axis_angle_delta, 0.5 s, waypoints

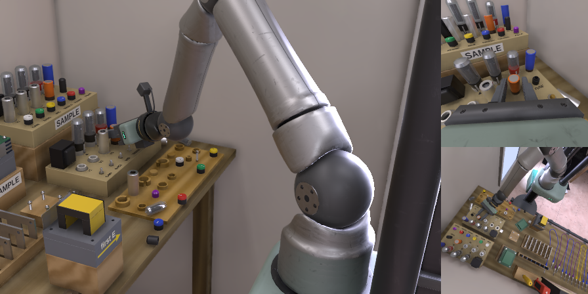R 619 -335 76, 87 -32 -39, -34 -94 0, 31. Camera -54 745 660, 31 -84 -44, -93 -36 3

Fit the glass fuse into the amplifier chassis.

position: -1.2 -0.4 5.3
